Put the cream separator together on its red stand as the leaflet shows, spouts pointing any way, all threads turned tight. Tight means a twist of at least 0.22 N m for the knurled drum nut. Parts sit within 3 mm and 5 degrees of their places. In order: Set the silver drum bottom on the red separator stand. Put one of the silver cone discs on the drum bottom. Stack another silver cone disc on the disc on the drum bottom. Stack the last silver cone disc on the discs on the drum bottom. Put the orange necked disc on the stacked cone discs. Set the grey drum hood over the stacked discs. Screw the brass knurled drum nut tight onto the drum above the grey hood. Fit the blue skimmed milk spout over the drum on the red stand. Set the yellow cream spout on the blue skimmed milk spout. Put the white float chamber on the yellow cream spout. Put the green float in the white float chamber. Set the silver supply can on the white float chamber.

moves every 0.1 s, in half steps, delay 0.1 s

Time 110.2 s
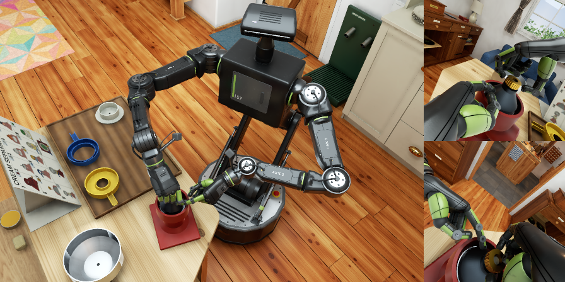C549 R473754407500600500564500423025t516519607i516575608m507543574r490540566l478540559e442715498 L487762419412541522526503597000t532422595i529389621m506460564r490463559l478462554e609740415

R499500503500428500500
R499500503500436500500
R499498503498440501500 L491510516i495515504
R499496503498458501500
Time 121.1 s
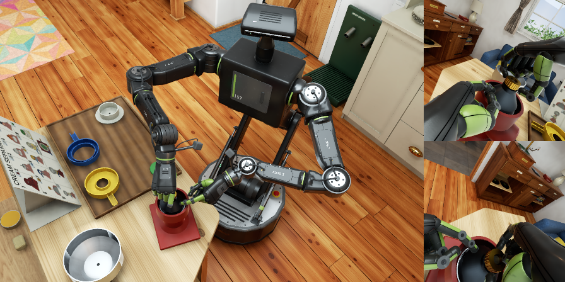C549 R473755407499600500509500400025t516519607i516575608m507543574r490541565l478540559e440709501 L487762419412541522526503597000t532422595i529390621m506460564r490463559l478462554e609740415

R499498498499414498500l501500500
R500498500499414498500
R501498502499412498500
R499498503500418500500
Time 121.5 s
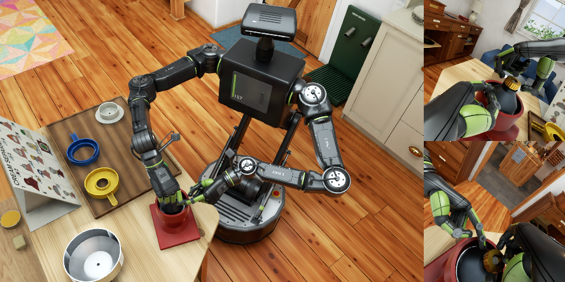C549 R473755406500600500566500425025t516519607i516575608m507543574r490541566l479539559e443716497 L487762419412541522526503597000t532422595i529390621m506460564r490463559l478462554e609740415

R499498503498430501500 Li496514504
R499500503498440501500
R499500503500444500500
R501498502500462500500
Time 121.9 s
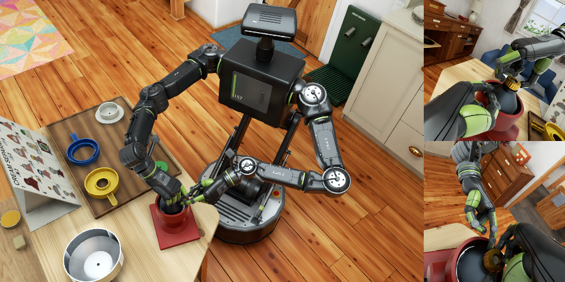C549 R473755406501600500595499468025t516519607i516575608m507543574r490541566l479539559e454716485 L487762419412541522526503597000t532422595i529390621m506460564r490463559l478462554e609740415

Li496514505
R496498506
R496498506500500500500
Li496512504
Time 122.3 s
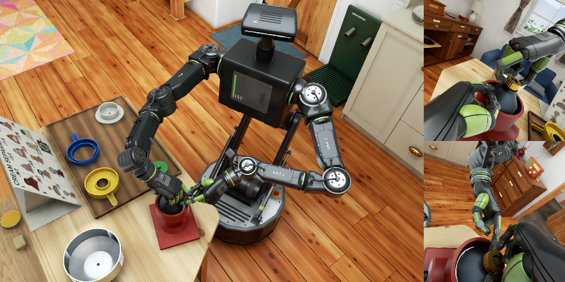C549 R473755406501600500598499479025t516519607i516575608m507543574r490541566l479539559e462714480 L487762419412541522526503597000t532422595i529390622m506460564r490463559l478462554e609740415

Li496514504
Rt500503500i500496500
R496500501500502500500t501504500i501495500
R496502501500504500500i501495500 Li496513503
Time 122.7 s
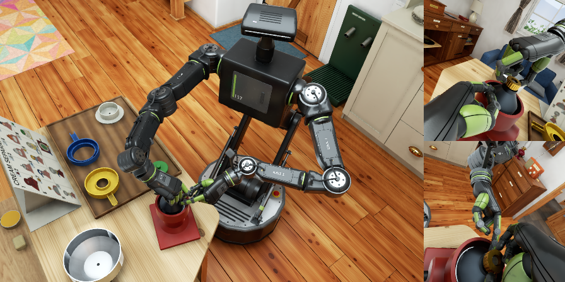C549 R473755406501600500598499479023t516520607i516573608m507543574r490541566l479539559e462714480 L487762419412541522526503597000t532422595i529391622m506460564r490463559l478462554e609740415

R497502503500506500500i501495500
R497500503500510500500i501495500
R496498501500528500500t499499499i500499499 Li496512503
R497500503501550502500t499503499i500496498m500500498r500500499l500500499
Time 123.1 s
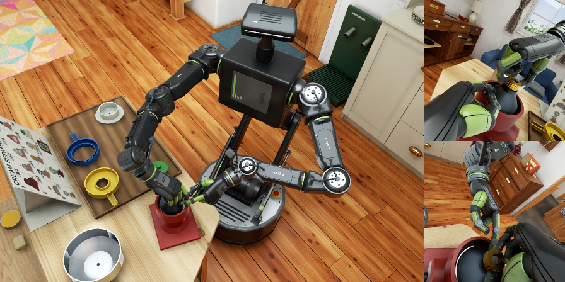C549 R473755406500600500595500468019t517522607i518568608m507543574r490541566l479539559e458716483 L487762419412541522526503597000t532422595i529390621m506460564r490463559l478462554e609740415

R496500506500564500500t500506498i500494497m500500497r500500497l500500497
R498498505497572499500t501507498i501493497m500500497e437508559
R497498503497582499500t502508498i501492497m500500497r500500497
R497498503500588500500m500500497r500500497l501501498
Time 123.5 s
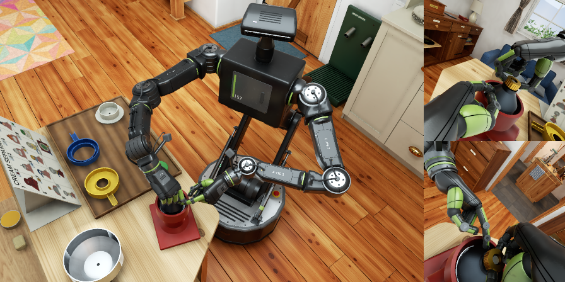C549 R472755406500600500571500430016t516524606i517568607m507544571r490541563l479539557e447718492 L487762419412541522526503597000t532422595i529390621m506460564r490463559l478462554e609740415

R497498503500588500500m500500497l501501498
R499500503499586498500m500500497r500500497l501501498
R499500503499586498500m500500497l500500498
R499500503500590500500m500500497r500501497l500500498
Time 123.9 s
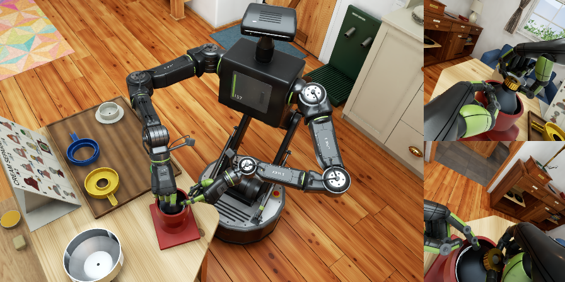C549 R472755406500600500514500401016t517524606i517568607m507544568r490541560l479541554e440714500 L487762419412541522526503597000t532422595i529390621m506460564r490463559l478462554e609740415

R498500501500594500500
R498500501500600500500m500500497l500501498
R498500501500608500500m500501498r499501498
R498500501501612502500e567484435 Li496514504
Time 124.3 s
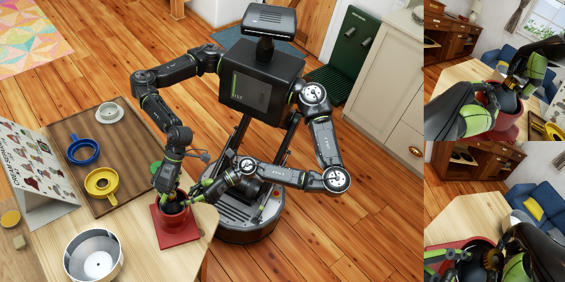C549 R472755407501600500446501416016t516524607i517567607m507544564r490541557l479541552e444709496 L487762419412541522526503597000t532422595i529389621m506460564r490463559l478462554e609740415

R498500501501612502500
R498498501501612502500
R496500501503610501500e598498436
R496500501502600499500
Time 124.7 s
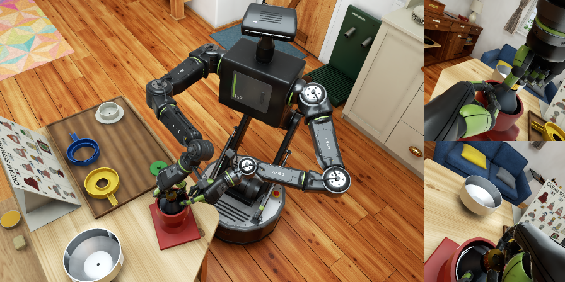C549 R473755407500600500402500483017t515524607i517568608m507545563r490542556l478541551e460708482 L487762419412541522526503597000t532422595i529389621m506460564r490463559l478462554e609740415

R496500501502588499500 L491512514i496515505
R496500501502572499500t502505498i501494498r500501500
Rt501501500i500499500r500501500
Rt500498500i500501500r500499500
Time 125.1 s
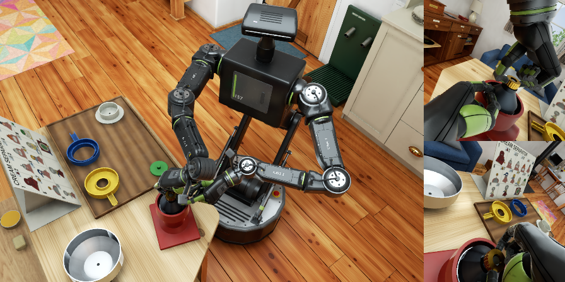C549 R473755407500600500408500540017t515524607i517568608m507545563r490542556l478541551e479709472 L487762419412541522526503597000t532422595i529390621m506460564r490463559l478462554e609740415

R495500504502496499500t500496500i500503500r500499500 Li495514504
R497500503502484499500t499494500i499506499m500500501r500499501l500500501
R497498503499456498500t500495500m500499505r500498503e448488520
R498498505499430498500t501498500m500498507r500499506l500498505
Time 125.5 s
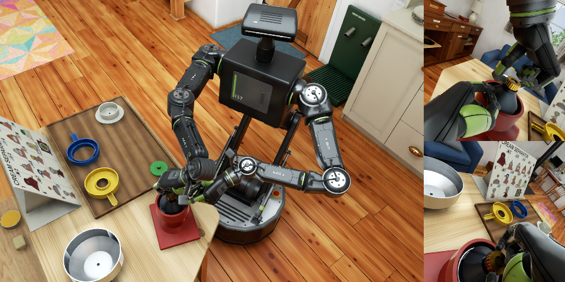C549 R472755406500600501405500531024t514519607i517572608m507544564r490541557l478541552e479709472 L487762419412541522526503597000t532422595i529391622m506460564r490463559l478462554e609740415

R496500506502414499500i500501500m500499507r500499504l500499503
R497500503502400499500m500500506r500500503e417484551 L492510514
R498498501499392498500r500500502l501499503 L492510514i496513503
R499498503499392498500t501501499r500500502
